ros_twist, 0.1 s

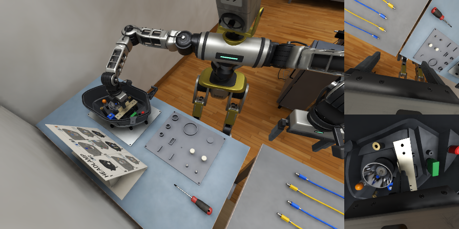R 332 -513 117, 0 0 -100, 33 94 0, 0. L 459 240 366, 0 0 -100, 0 -100 0, 110. Base. Camera 763 -15 836, -52 -23 -82, -32 94 -7

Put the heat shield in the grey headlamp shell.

right_twist: {linear: {x: -0.003, y: 0.000, z: -0.004}, angular: {x: 0.00, y: 0.00, z: 0.00}}
right_gripper: {position: 0.000}
left_twist: {linear: {x: 0.000, y: 0.000, z: 0.000}, angular: {x: 0.00, y: 0.00, z: 0.00}}
left_gripper: {position: 0.110}
cmd_vel: {linear: {x: 0.000, y: 0.000}, angular: {z: 0.00}}
